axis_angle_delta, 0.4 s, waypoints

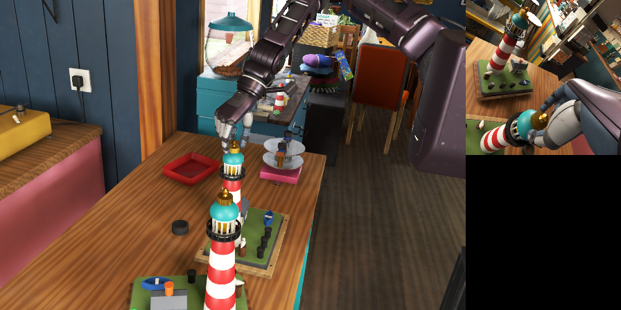R 465 -22 274, 0 -1 -100, 49 87 0, 20, tips 13 17 104, 13 62 105, 6 37 62, -9 34 55, -18 33 50. Base. Camera 256 769 652, 23 -87 -44, -96 -28 5

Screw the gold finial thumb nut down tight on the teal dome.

position: 0.1 -0.2 0.0; rotation: 0.01 0.01 1.00 17.8; gripper: 1.8; thumb: 0.0 0.2 0.0; index: 0.0 -0.3 0.0; middle: 0.0 0.0 -0.1; ring: 0.0 0.0 0.0; little: 0.1 0.0 -0.1
base: 0.0 0.0 0.0
